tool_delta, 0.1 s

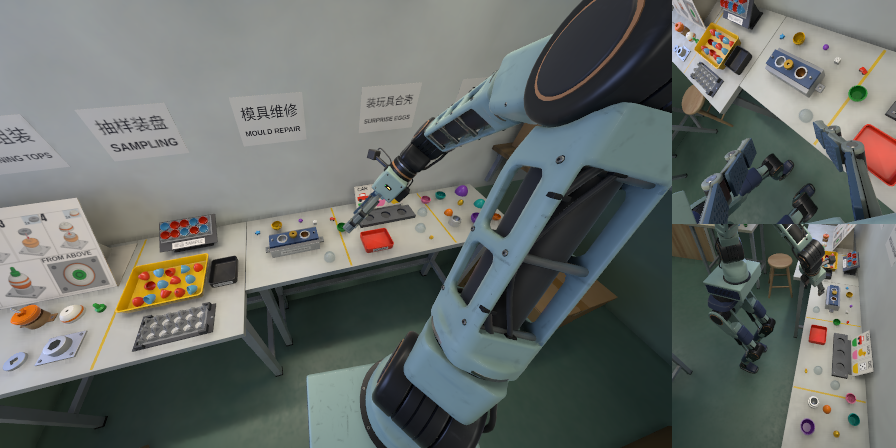R 55 461 466, -55 84 -3, 36 27 89, 85. Base. Head -9 46. Camera 1494, 0 72 69, 100 0 0

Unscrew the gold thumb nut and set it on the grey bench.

R543507542500484508494 B500500500
